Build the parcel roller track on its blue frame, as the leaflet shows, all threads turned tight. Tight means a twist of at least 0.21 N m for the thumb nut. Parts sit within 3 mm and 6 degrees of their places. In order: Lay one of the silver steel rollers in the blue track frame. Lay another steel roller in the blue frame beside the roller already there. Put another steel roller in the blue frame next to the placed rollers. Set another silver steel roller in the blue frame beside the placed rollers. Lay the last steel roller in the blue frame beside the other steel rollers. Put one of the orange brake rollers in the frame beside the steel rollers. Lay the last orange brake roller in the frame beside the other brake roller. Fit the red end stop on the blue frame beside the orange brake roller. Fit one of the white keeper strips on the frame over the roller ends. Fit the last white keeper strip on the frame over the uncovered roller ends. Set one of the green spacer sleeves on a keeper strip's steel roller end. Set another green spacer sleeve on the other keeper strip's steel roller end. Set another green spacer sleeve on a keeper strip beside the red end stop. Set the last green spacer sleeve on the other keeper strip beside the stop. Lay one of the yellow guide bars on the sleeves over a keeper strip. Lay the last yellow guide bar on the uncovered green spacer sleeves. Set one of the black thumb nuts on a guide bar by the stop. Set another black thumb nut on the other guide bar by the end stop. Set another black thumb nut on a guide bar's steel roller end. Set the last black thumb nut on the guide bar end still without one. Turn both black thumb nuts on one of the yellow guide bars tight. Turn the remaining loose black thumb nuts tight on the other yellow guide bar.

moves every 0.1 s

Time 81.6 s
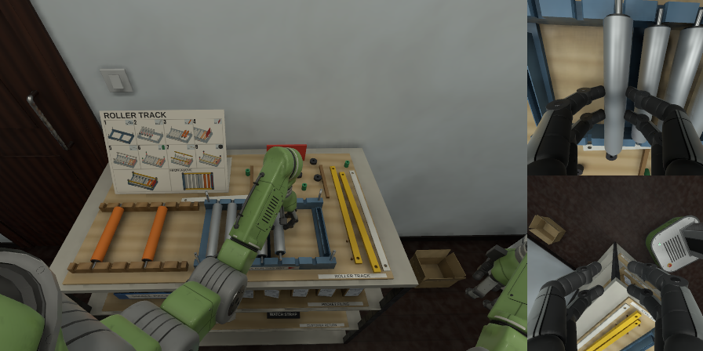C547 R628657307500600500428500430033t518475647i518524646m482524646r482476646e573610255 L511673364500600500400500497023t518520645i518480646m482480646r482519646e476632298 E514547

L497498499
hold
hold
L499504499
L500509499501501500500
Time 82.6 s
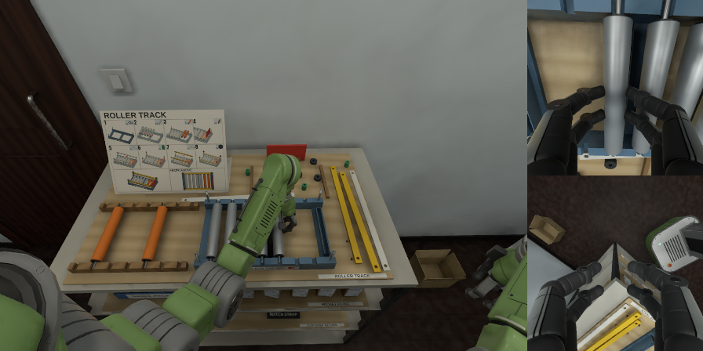C547 R628657307500600500428500430033t518475647i518524646m482524646r482476646e573610255 L511679364500600501400500497023t518520645i518480646m482480646r482519646e476634297 E514547

hold
hold
Lt500476489i500536482m500536482r500465482
Lt500491497i500513496m500513496r500487496
Lt500501500i500500501m500499500r500501500
Lt500501500i500499500r500501500
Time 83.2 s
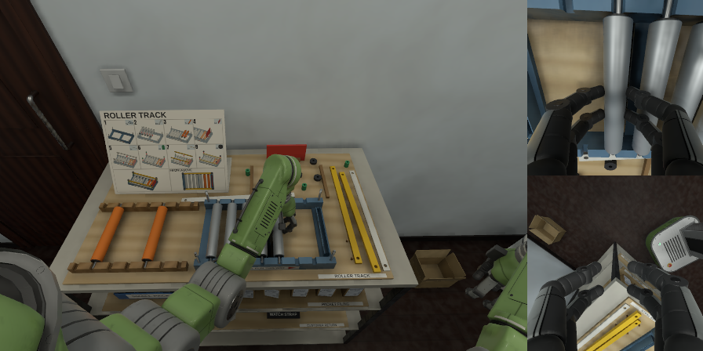C547 R628657308500600500428500430033t518475647i518524646m482524646r482476646e573610255 L511679364499600501400499497026t518521646i518479647m482479646r482520646e476634297 E514547

Lt500502500i500499500m500499500r500501500
Li500499499r500501500
L498498499i500500499m500500499
L495487499
L488476499
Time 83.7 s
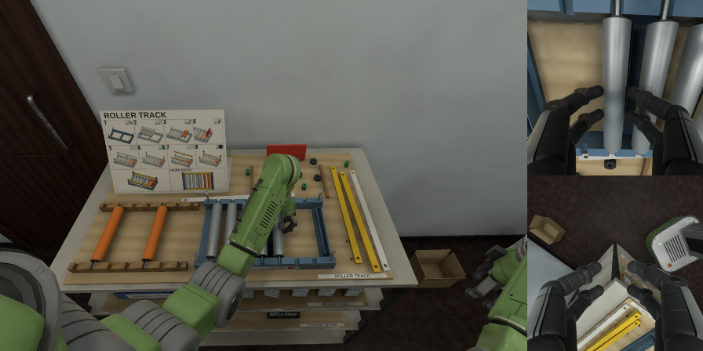C547 R628657307500600500428500430033t518475647i518524646m482524646r482476646e573610255 L510677364499600500400499497030t518523646i518477646m482477646r482522646e475634297 E514547

L471478498r500501500
L454487498t500501500i500498500m500499500r500502500
L444496497m500498501
L442499497t500502500r500502500
L443501498t500501501i500499501
